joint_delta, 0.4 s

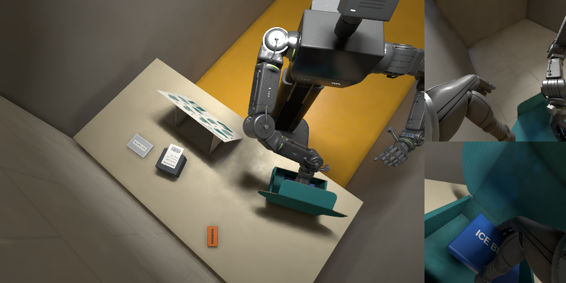R joints 73 6 -118 85 31 -69 112, 500 33 85, 2 0 -100, 100 -9 2, 81, tips 13 -12 103, 18 88 104, 4 86 107, -10 86 104, -23 80 90. L joints -45 49 16 113 1 49 53, 356 286 279, 64 -69 -34, -32 17 -93, 81, tips 12 10 103, 18 -88 105, 3 -89 106, -10 -90 103, -24 -88 86. Torso joints 839. Base. Camera 749 -261 1264, -33 -12 -94, -20 98 -6

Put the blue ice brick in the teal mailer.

R411475505374440561485491t498535502i500476504m500483500r501489502l500501500 L499500501501500500500500t500500500i500499499m500501500r500500500l500500500 B500500500
